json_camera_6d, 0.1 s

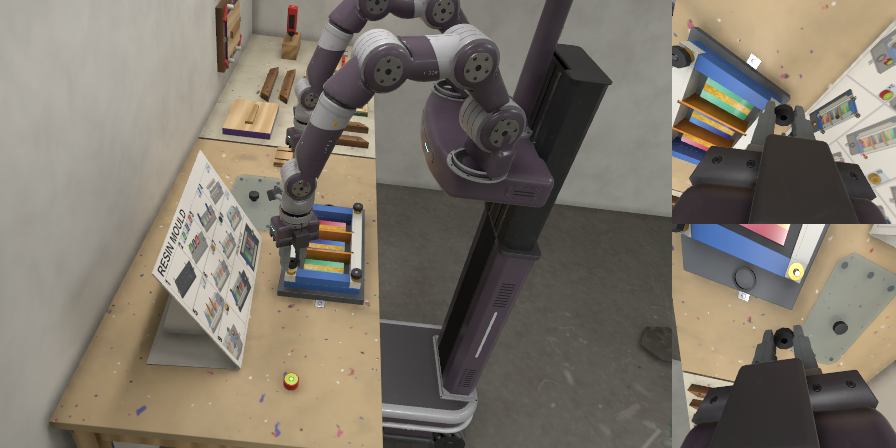R -93 -158 1442, -11 77 63, -87 23 -44, 26. L -98 85 1150, -11 78 62, -90 19 -39, 25. Base. Camera 922, 11 -78 -62
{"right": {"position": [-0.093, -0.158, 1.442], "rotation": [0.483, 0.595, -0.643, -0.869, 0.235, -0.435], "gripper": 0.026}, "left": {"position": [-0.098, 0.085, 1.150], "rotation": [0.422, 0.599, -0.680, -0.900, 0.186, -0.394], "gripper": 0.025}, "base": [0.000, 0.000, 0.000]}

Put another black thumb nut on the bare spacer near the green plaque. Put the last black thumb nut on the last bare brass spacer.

{"right": {"position": [-0.091, -0.120, 1.410], "rotation": [0.709, 0.499, -0.498, -0.696, 0.388, -0.604], "gripper": 0.017}, "left": {"position": [-0.102, 0.069, 1.184], "rotation": [0.622, 0.544, -0.564, -0.775, 0.325, -0.542], "gripper": 0.016}, "base": [0.000, 0.000, 0.000]}
